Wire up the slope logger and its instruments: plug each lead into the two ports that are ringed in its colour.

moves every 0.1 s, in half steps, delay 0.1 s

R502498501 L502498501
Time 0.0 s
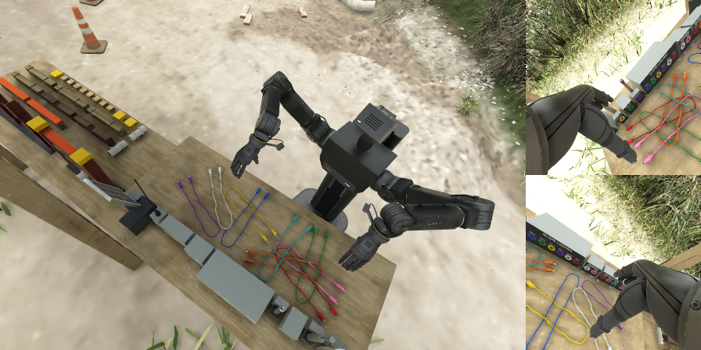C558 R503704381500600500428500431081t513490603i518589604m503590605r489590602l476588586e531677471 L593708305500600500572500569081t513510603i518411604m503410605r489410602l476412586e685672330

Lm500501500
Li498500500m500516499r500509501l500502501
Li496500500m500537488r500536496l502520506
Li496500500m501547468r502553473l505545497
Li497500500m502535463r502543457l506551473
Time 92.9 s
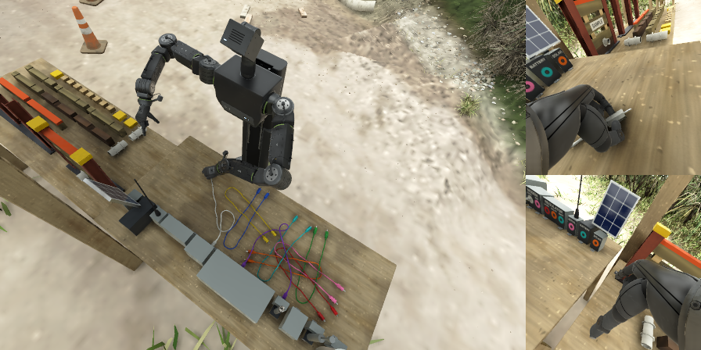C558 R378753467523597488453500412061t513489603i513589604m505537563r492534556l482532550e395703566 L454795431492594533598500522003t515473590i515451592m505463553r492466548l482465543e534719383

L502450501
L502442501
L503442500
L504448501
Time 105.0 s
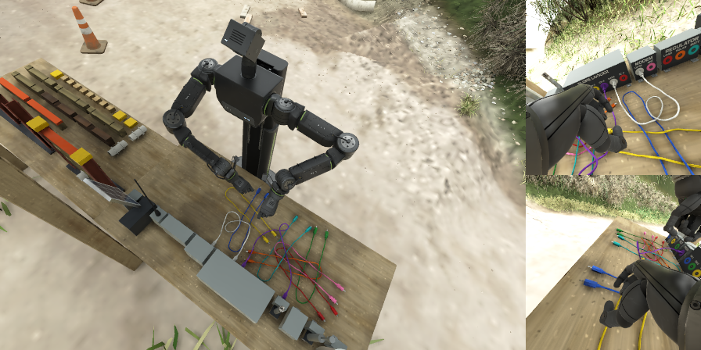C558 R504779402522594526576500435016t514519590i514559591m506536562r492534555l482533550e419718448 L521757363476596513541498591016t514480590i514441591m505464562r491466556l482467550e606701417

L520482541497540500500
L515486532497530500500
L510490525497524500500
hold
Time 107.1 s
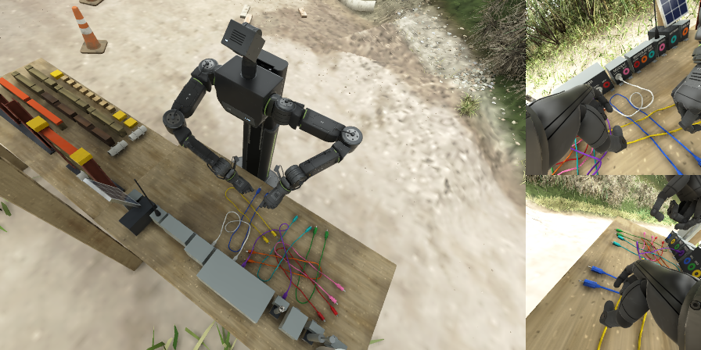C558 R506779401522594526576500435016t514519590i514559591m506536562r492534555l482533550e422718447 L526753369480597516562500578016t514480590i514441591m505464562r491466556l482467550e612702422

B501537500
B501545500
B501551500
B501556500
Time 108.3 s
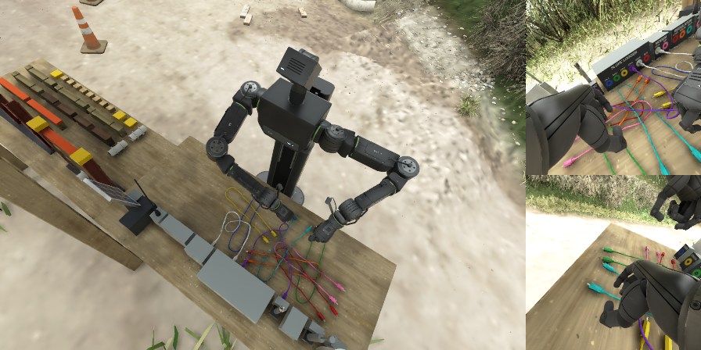C558 R558779365522594526576500435016t514519590i514559591m506536562r492534555l482533550e472718412 L578754334479597516562500578016t514480590i514441591m505464562r491466556l482467550e663702387

B500520500
B500510500
hold
hold
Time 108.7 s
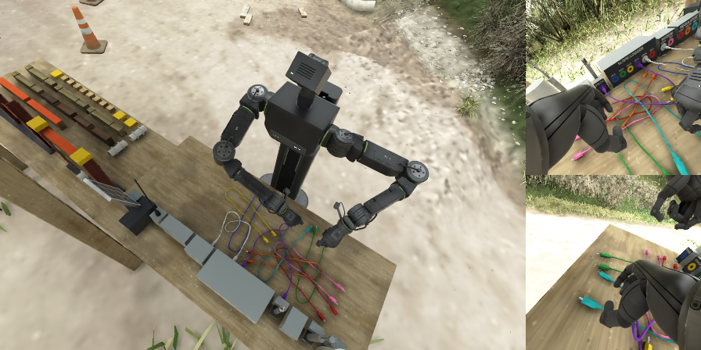C558 R562779362522594526576500435016t514519590i514559591m506536562r492534555l482533550e476718409 L583754331480597516562500578016t514480590i514441591m505464562r491466556l482467550e668702384

hold
hold
hold
hold
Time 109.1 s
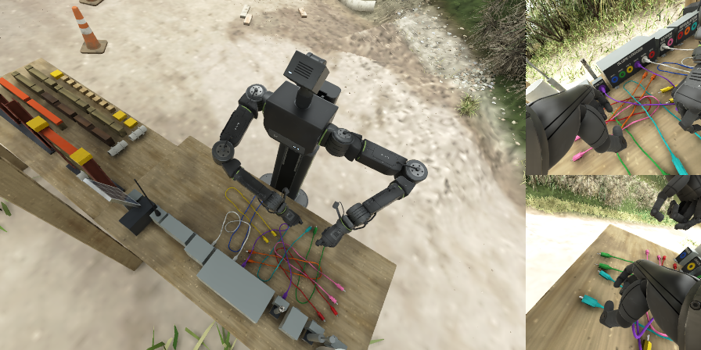C558 R562779362522594526576500435016t514519590i514559591m506536562r492534555l482533550e477718409 L583754331480597516562500578016t514480590i514441591m505464562r491466556l482467550e667702385

hold
hold
R505508510500498500500t500497500i500503500e505520504
R512522513500496500500e511540509
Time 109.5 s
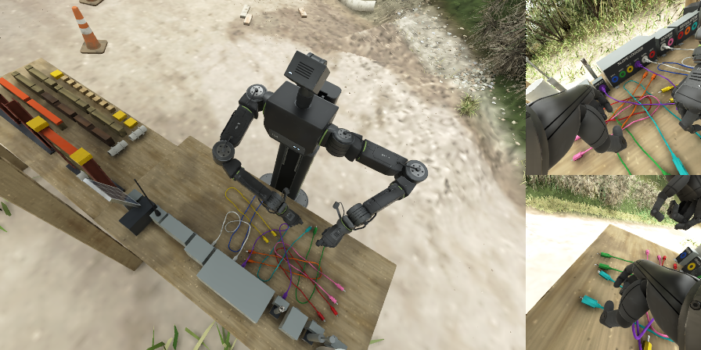C558 R562779363522594526576500436017t514519590i514560591m506536562r492534555l482533550e477719409 L582754331480597516562500578016t514480590i514441591m505464562r491466556l482467550e667702384

R522548524501492498500e520570517
R526566528500492497500e527588524
R523568525501492498500e529588528
R514558517e526576528
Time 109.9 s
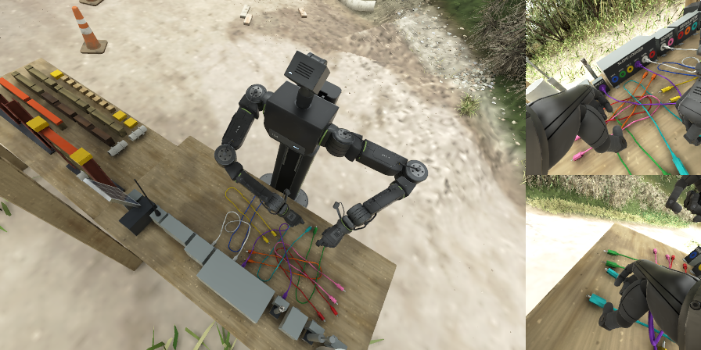C558 R565788366522594528579500439020t514517590i514562591m506536562r492534555l482533550e480731412 L583754331480597516562500578016t514480590i514441591m505464562r491466556l482467550e667702384

R505546510500498500500e523558522
R500538506e517544520
R500530503e515534516
R500520503e512528513
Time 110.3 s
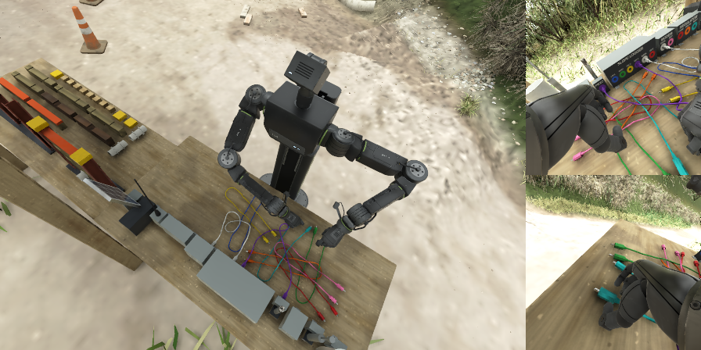C558 R566794367521593528580500439020t514517590i514562591m506536562r492534555l482533550e483739416 L583754331480597516562500578016t514480590i514441591m505464562r491466556l482467550e667702384

R500512503e511524512
R500506503e509520511
hold
hold
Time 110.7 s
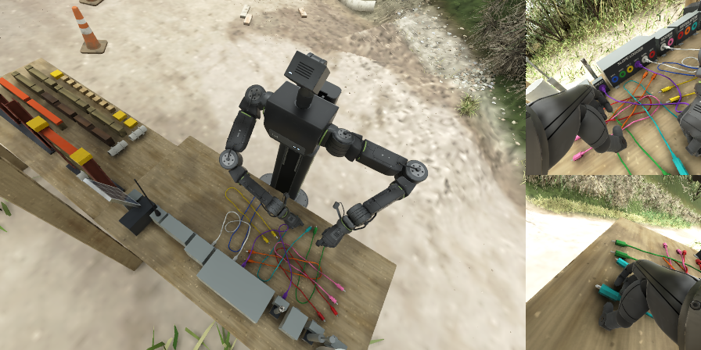C558 R566796367521594528580500439020t514517590i514562591m506536562r492534555l482533550e484742417 L583754331480597516562500578016t514480590i514441591m505464562r491466556l482467550e667702384

hold
Rt500503500i500497500
Rt500505500i500495500
Ri500495500
Ri500495500
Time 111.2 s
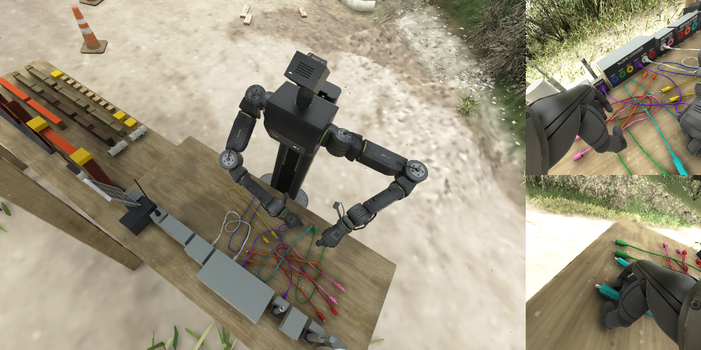C558 R566796367521594528580500439015t514520590i514558591m506536562r492534555l482533550e484742418 L583754331480597516562500578016t514480590i514441591m505464562r491466556l482467550e667702384

Rt501502500i501495500
Ri501495500
Rt501502500i501495500
Rt500503500i500495500
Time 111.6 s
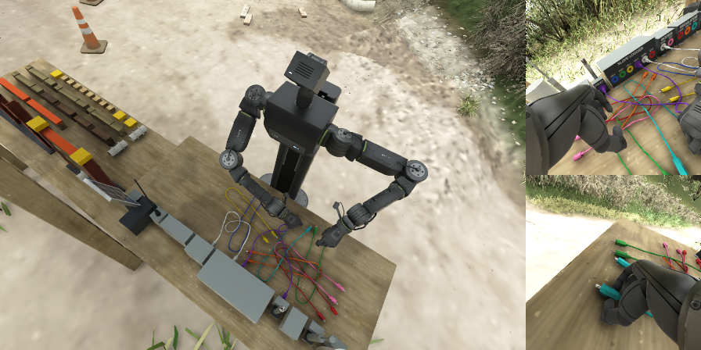C558 R566796367521594528580500439009t515523591i515552592m506536562r492534555l482533550e484742418 L583754331480597516562500578016t514480590i514441591m505464562r491466556l482467550e667702384

Rt500504500i500495500
Rt499500500i500499500
Rt501508496i502492495m499500499r500500499l500500499
Rt502517490i504484488m500500497r500500497l500500498
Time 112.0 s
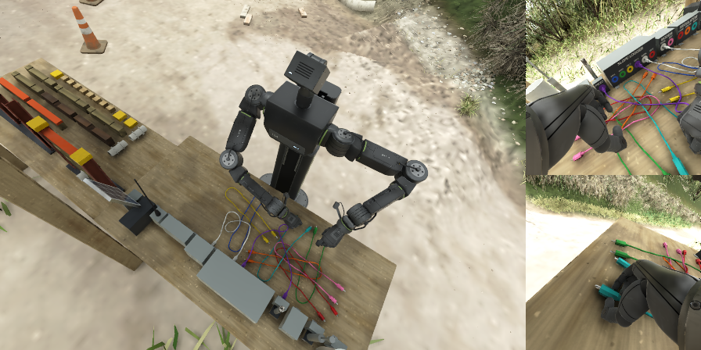C558 R566796367521594528580500439007t514524591i515550592m506536562r492534555l482533550e484742417 L583754331480597516562500578016t514480590i514441591m505464562r491466556l482467550e667702384

Rt503523486i505480484
Rm500500497l501500498
Rt503522487i505479485m500500497r500500498l501500498
Rr500500498
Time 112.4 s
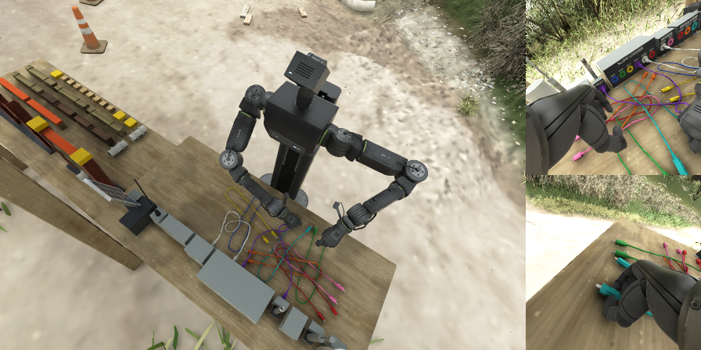C558 R566796367521594528580500439003t515527589i515549591m505537558r492534552l482533547e484742418 L583754331480597516562500578016t514480590i514441591m505464562r491466556l482467550e667702384

Rm500500497r500500498l500500498
hold
Rm500500497r500500498l500500498
R500500503
hold
Rm500501499r500501499l500501499
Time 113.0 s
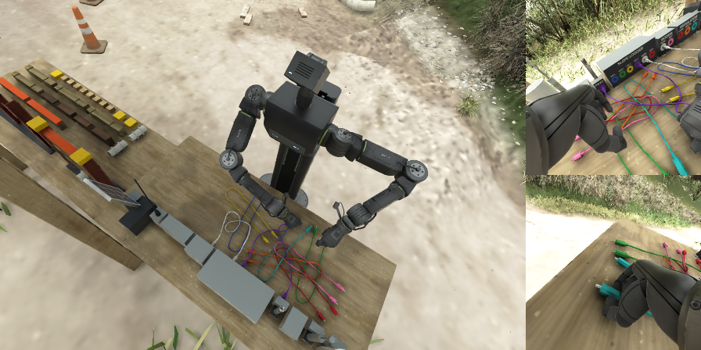C558 R566796367521594528580500439003t515527590i515549591m506537554r492534549l482533544e484742418 L583754331480597516562500578016t514480590i514441591m505464562r491466556l482467550e667702384

hold
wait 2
R500490503m500500499r500501499l500501499
R499480504
R497466503
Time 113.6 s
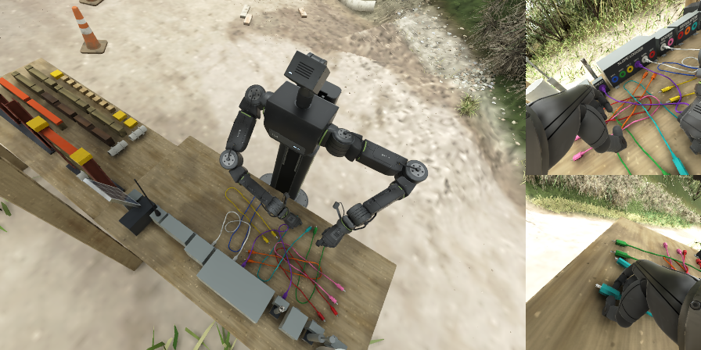C558 R566795367521594528580500439003t515527590i515549591m506538553r492535547l482535543e484742417 L583754331480597516562500578016t514480590i514441591m505464562r491466556l482467550e667702384

R499454502
R500444503
R500440503
R500444503
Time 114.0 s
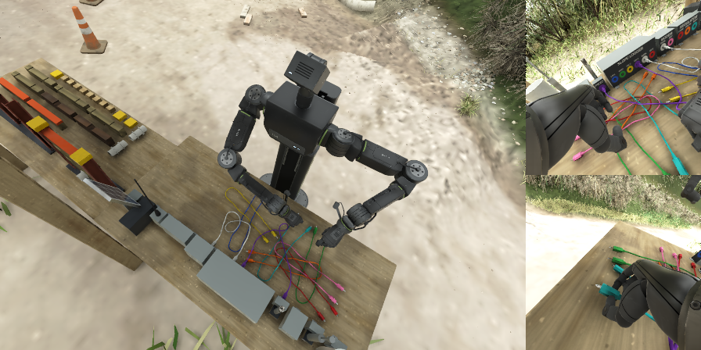C558 R566788367521594528580500439003t515527590i515549591m506538552r492535547l482535543e482739416 L583754331480597516562500578016t514480590i514441591m505464562r491466556l482467550e667702384

R500454503
R499470504
hold
hold
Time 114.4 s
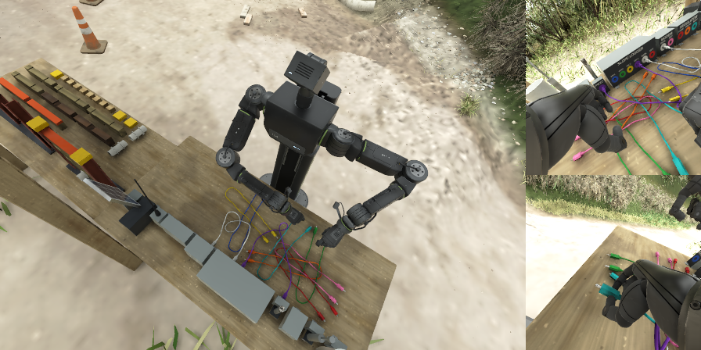C558 R566782367521594528580500439003t515527590i515549591m506538552r492535547l482535543e480737415 L583754331480597516562500578016t514480590i514441591m505464562r491466556l482467550e667702384

hold
hold
hold
R492476493495498493500
R486450485492496485500
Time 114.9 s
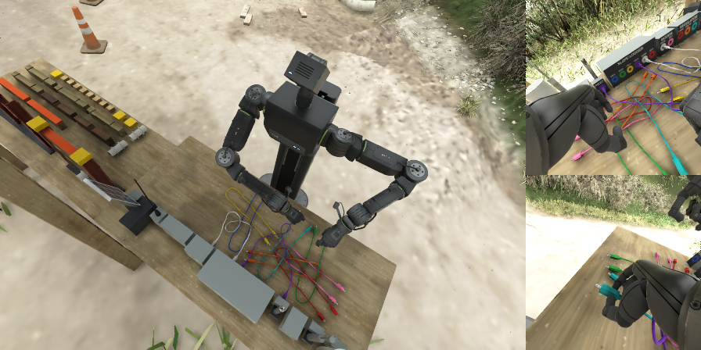C558 R566782367521594528580500439003t515527590i515549591m506538552r492535547l482535543e480737415 L583754331480597516562500578016t514480590i514441591m505464562r491466556l482467550e667702384

R475414473488496474500
R468390467486494467500
R463374463487496463500e469484508
R463366463490498460500e475482505
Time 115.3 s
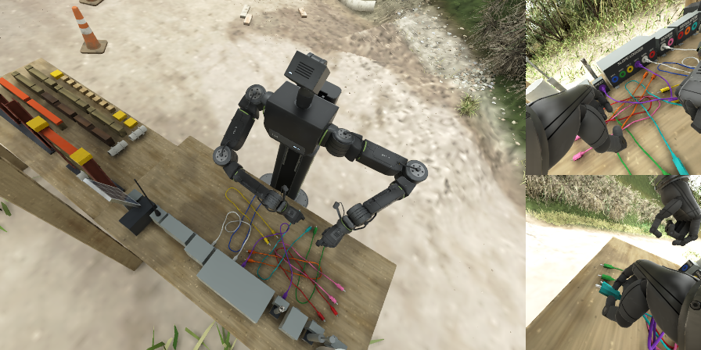C558 R563769362533591523580486442003t515527590i515549591m506538552r492535547l482535543e476735417 L583754331480597516562500578016t514480590i514441591m505464562r491466556l482467550e667702384

R465360464497504461500
R466360466503510463500
R468358467512516465500
R469358468519520466500
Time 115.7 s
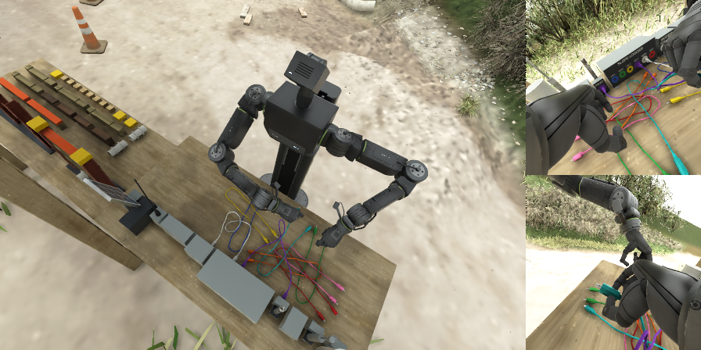C558 R558748356552583521574469440003t515527590i515549591m506538552r492535547l482535543e472731417 L583754331480597516562500578016t514480590i514441591m505464562r491466556l482467550e667702384

R471360469523524467500
R472360471526528467500e482456490
R473362474525530466500
R473360474523530464500
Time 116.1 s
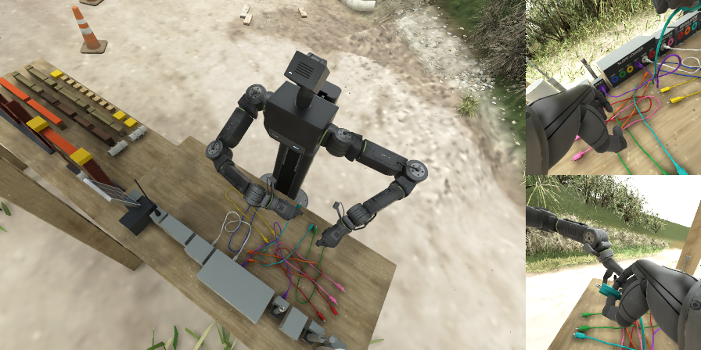C558 R554725351568570523559466427003t515527590i515549591m506538552r492535547l482535543e470725415 L583754331480597516562500578016t514480590i514441591m505464562r491466556l482467550e667702385

R473360474521528463500
R474360475519526463500
R474360475515524468500e492448488
R476360476512522471500e492440488
